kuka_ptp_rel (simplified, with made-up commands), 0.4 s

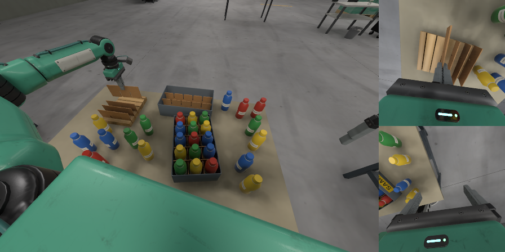R joints 137 75 -118 122 -71 98 -134, 431 -382 298, 0 0 -100, 0 -100 0, 110. L joints 98 71 -98 81 92 -88 -67, 593 574 166, 1 0 -100, -98 -21 -1, 2. Torso joints 584. Base. Head 18 51. Camera 125 24 588, 59 19 -78, 31 -95 0

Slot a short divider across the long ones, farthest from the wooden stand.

R: PTP_REL {A1 0.06, A2 0.06, A3 0.04, A4 0.10, A5 0.02, A6 0.05, A7 0.07}
L: PTP_REL {A1 1.71, A2 -6.31, A3 -0.54, A4 4.34, A5 1.16, A6 0.15, A7 26.39}
L: GRIP(0.0)
